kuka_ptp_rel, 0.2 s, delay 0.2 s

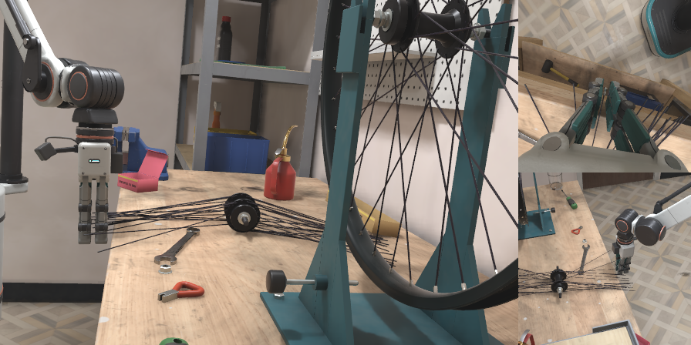R joints 2 22 137 -1 86 -51, 568 -24 -3, 6 -2 -100, -75 66 -6, 13. Torso joints 18. Camera 1302 -673 275, -52 84 -15, 84 54 10

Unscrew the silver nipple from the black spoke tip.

PTP_REL {A1 1.72, A2 4.72, A3 -0.93, A4 4.54, A5 8.33, A6 -1.82}
